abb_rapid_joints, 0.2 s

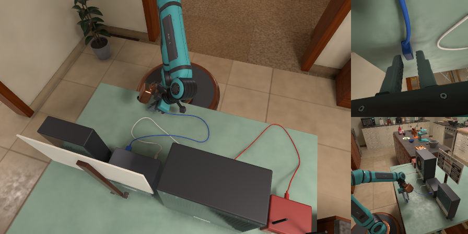R joints -27 -17 136 -39 81 124, 411 25 29, 8 -66 -74, 99 11 0, 22. Camera 903 339 881, -47 -20 -86, -31 95 -4
MoveAbsJ [-27.5,-16.7,135.7,-39.2,81.3,124.4], vmax, fine, tool0;
g_MoveTo 21.8;

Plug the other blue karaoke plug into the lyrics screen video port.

MoveAbsJ [-27.5,-16.7,135.7,-39.2,81.4,124.4], vmax, fine, tool0;
g_MoveTo 8.8;
